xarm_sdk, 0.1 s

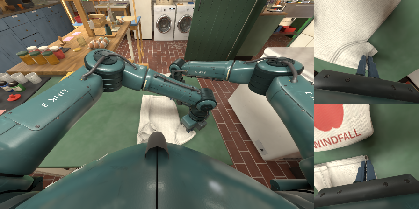R 547 -91 15, 6 1 -100, 0 -100 -1, 4. L 337 -155 14, 0 0 -100, 51 -86 1, 7. Base. Head 0 50. Camera 105 0 474, 64 0 -76, 0 -100 0
right.set_servo_cartesian([547.1, -90.7, 14.5, -179.3, -3.5, -0.3])
right.set_gripper_position(32)
left.set_servo_cartesian([337.0, -155.1, 14.5, 179.7, -0.1, 30.9])
left.set_gripper_position(58)
base.move(0.0, 0.0, 0.0)
head.move(0.0, 50.0)

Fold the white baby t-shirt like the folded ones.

right.set_servo_cartesian([547.1, -89.5, 10.5, -179.4, -3.4, -0.3])
right.set_gripper_position(25)
left.set_servo_cartesian([336.0, -152.6, 11.5, 180.3, 0.1, 30.9])
left.set_gripper_position(35)
base.move(-0.1, 0.0, 0.0)
